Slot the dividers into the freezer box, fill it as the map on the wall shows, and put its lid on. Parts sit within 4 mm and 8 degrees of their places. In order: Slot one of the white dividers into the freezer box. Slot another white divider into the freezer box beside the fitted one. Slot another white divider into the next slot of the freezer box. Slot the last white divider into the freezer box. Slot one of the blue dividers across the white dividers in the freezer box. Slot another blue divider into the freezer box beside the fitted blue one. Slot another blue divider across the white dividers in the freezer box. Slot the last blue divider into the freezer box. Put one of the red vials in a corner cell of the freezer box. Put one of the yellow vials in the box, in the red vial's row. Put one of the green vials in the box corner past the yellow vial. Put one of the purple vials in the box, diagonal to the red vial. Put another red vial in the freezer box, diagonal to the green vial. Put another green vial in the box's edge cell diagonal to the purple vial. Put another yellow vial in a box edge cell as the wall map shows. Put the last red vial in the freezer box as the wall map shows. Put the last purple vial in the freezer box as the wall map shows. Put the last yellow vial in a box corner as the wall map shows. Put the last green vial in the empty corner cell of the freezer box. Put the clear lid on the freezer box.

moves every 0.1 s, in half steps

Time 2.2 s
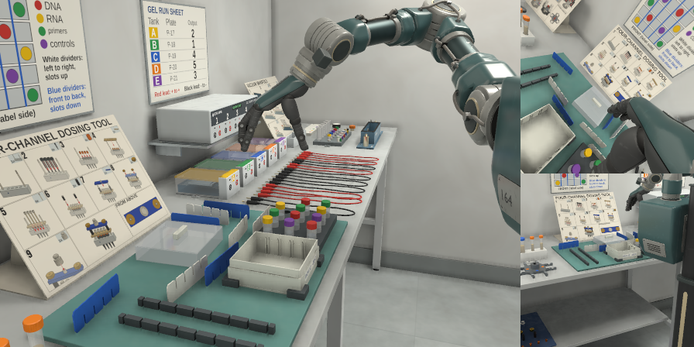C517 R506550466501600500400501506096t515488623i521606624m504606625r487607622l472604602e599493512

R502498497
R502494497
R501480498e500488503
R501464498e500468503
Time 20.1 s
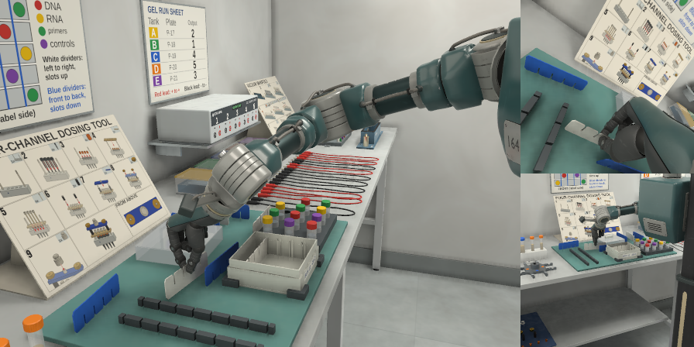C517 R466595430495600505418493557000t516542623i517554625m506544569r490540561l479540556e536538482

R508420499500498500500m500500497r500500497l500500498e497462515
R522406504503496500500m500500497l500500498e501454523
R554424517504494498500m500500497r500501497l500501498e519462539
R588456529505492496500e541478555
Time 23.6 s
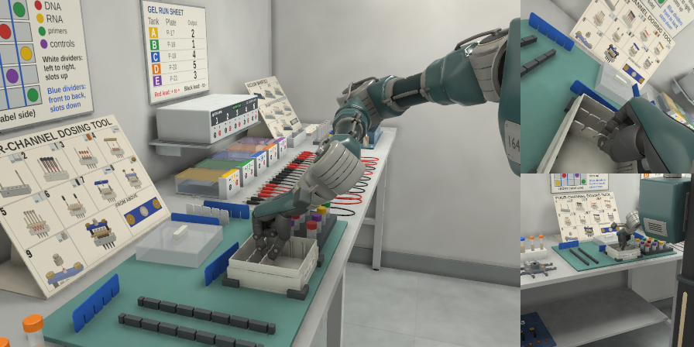C517 R503598444491599509412488546000t516539624i517554625m506545563r490543556l478542551e559536505

Rt500498500i500502500
Rt500497500i500503500
Rt500497500i500503500
Rt500497500i499503500m500500502r500499502l500499501
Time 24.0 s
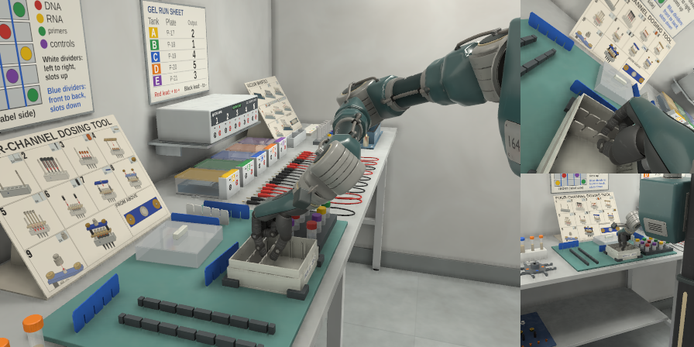C517 R503598444491599509412488546000t516536624i517558625m506545563r490543556l478542551e559536505

R502496497t500497500i499503500m500498507r500498506l501498505
R502474497498500499500m500499504r500499505l500499504
R502448501497500498500t499498500m500499507r500499503l501498504
R499426522498500493500i499501500m500501504r500498504l501498503
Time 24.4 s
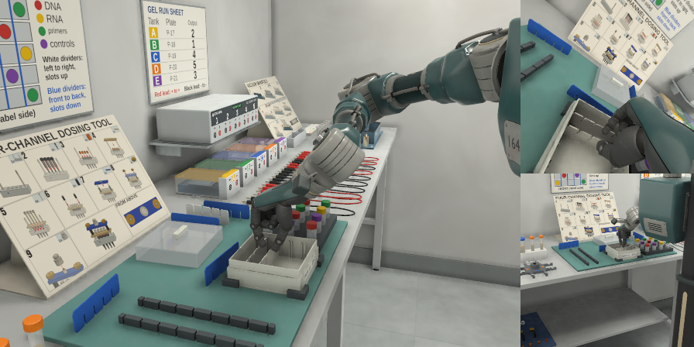C517 R503593445492599508412489546003t516534624i516560625m507544568r490541561l478540555e559534506

R497422545495500489500l501499503
R492444578494500488500m500500502r500499503
R492474603492502487500r500500502e584450544
R491494617493502485500m500500502l500500501e588456539
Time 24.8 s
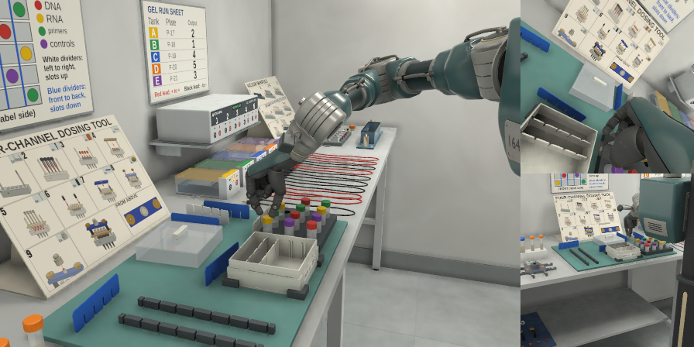C517 R502582459500600504412498547004t515533624i516561625m507544572r490539565l479539558e571524514

R490498619492500487500m500500502r500501501l500500501e579462528
R490500619494500488500r500501501l500500501
R489504616494500488500
R493522601494500488500
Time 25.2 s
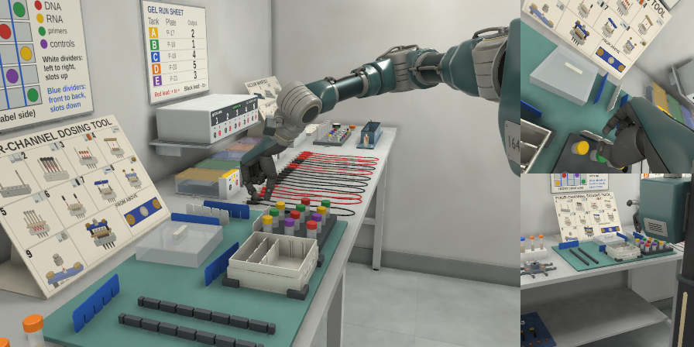C517 R500582484510599499412510547004t515533624i516561625m507544574r490540566l479539559e585517519

R494540580495500489500
R497544552496502492500
R498534526499502494500
R501518508
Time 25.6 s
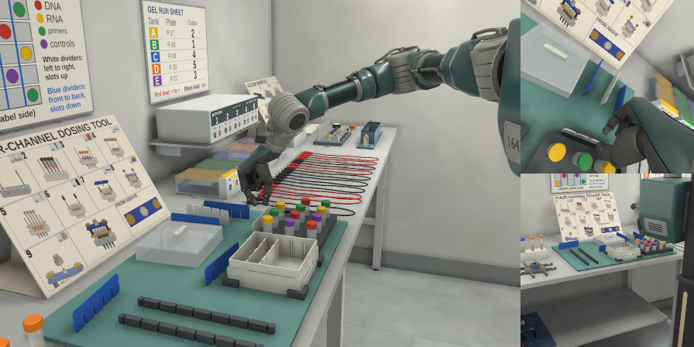C517 R498591496517598496414517547004t515533624i516561625m507544574r490540566l479539559e587518519

hold
hold
hold
R501506498
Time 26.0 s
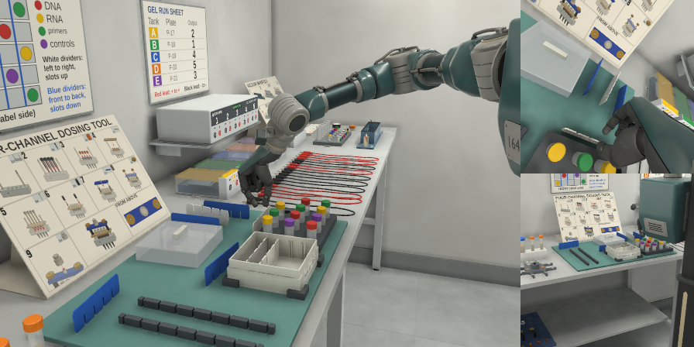C517 R499591497517598496414517547004t515533624i516561625m507544574r490540566l479539559e586518519

R502516497500498500500
R502524497
R501526498
R501522498
